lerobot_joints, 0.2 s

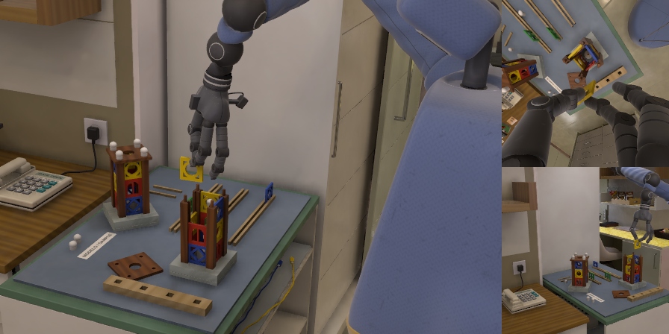R joints 123 25 -103 123 -73 13 38, 640 3 325, 21 6 -98, -86 49 -15, 21, tips 0 -11 176, 15 57 178, -15 9 176. Torso joints 650. Base. Camera -287 1128 930, 53 -75 -39, -81 -58 4
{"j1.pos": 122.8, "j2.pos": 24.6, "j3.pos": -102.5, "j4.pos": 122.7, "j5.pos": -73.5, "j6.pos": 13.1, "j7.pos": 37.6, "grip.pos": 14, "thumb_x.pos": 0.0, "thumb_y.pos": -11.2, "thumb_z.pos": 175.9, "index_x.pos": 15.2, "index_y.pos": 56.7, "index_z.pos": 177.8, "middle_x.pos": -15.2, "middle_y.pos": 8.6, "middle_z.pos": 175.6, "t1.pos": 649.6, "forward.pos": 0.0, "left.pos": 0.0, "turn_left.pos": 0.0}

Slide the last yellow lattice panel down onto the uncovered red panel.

{"j1.pos": 124.8, "j2.pos": 21.7, "j3.pos": -107.3, "j4.pos": 124.4, "j5.pos": -68.2, "j6.pos": 11.6, "j7.pos": 45.4, "grip.pos": 4, "thumb_x.pos": 0.0, "thumb_y.pos": -8.4, "thumb_z.pos": 174.9, "index_x.pos": 15.2, "index_y.pos": 56.9, "index_z.pos": 177.7, "middle_x.pos": -15.2, "middle_y.pos": 4.4, "middle_z.pos": 173.6, "t1.pos": 648.8, "forward.pos": 0.0, "left.pos": 0.1, "turn_left.pos": 0.0}
